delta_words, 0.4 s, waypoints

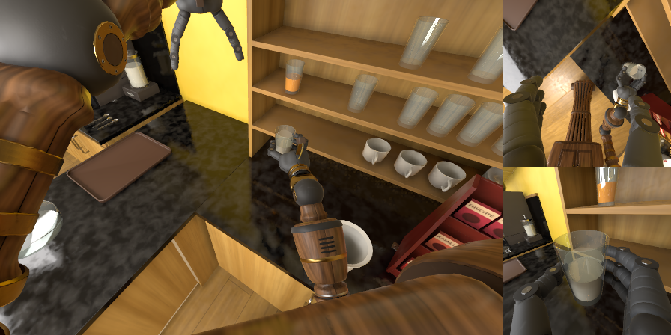R 114 470 558, -13 11 99, 99 1 13, 52, tips 0 -39 145, 23 32 147, 0 30 147, -23 29 147. L -103 183 528, 0 100 0, 98 0 20, 126, tips 0 76 145, 23 -74 147, 0 -74 147, -23 -74 147. Camera 795, 0 73 69, 100 0 0

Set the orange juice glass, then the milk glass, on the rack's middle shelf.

R right 92 up 110 away 17 cw 28 close 15t500518497i500490499m500489498r500489498 L right 0
